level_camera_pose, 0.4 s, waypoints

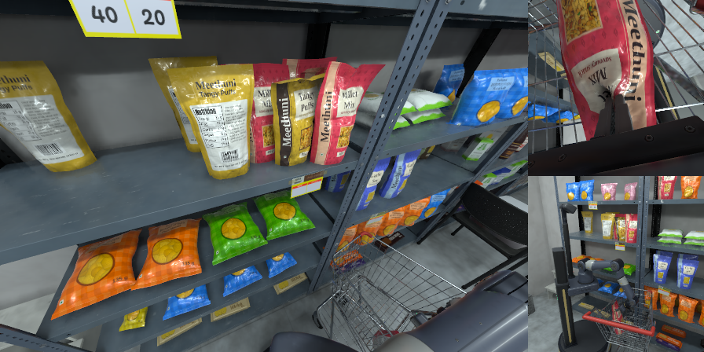R 511 865 121, -68 67 -29, 42 4 -91, 3. Base. Head 13 38. Camera 1581, 0 61 79, 100 0 0
R628716280432567471542504409003 B500500500 E500500

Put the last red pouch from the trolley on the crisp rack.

R628710283432566469542500409000 E499500
